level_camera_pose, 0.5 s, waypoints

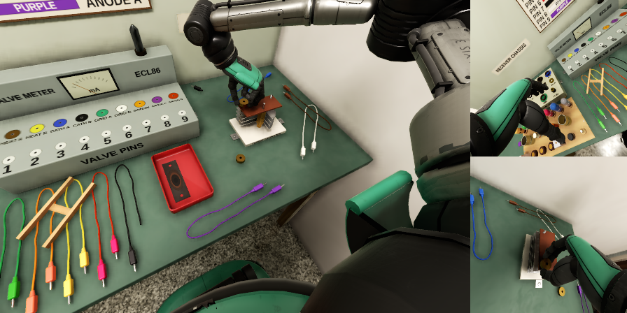R 49 356 445, -1 100 1, 100 1 7, 20, tips 15 30 125, 24 65 125, 6 64 125, -11 43 56, -22 42 51. L -454 190 -25, 0 100 0, 46 0 -89, 96, tips 15 12 123, 21 -106 124, 4 -106 125, -13 -107 122, -28 -104 102. Base. Head -28 47. Camera 1260, 6 81 58, 100 -7 0
R512589361499600501600501507020t500500500i500500500m500500500r500500500l500500500 L387547244500600500546500411096t500500500i500500500m500500500r500500500l500500500 B500500500 E500500

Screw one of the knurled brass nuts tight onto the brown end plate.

R512589361499600500572500570028t500496500i500504500m500504500l501500500
